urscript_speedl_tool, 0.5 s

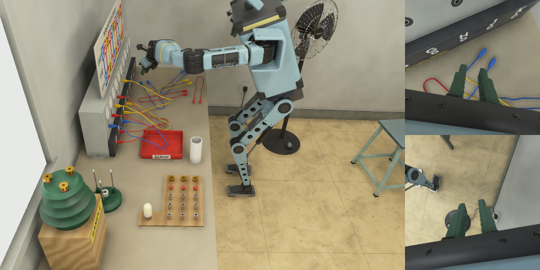R 273 1015 2326, -22 97 -12, -49 -1 87, 22. L -265 996 1725, -38 88 30, 60 -1 80, 22. Base. Camera 1117, 4 64 77, 100 -6 0

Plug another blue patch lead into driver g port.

speedl(in_tool([0.000, 0.000, 0.000, 0.00, 0.00, 0.00]), a=5) # right
rq_move(205) # right
speedl(in_tool([-0.001, 0.118, 0.122, -0.29, -0.01, 0.53]), a=5) # left
rq_move(205) # left
set_base([0.000, 0.000, 0.000])
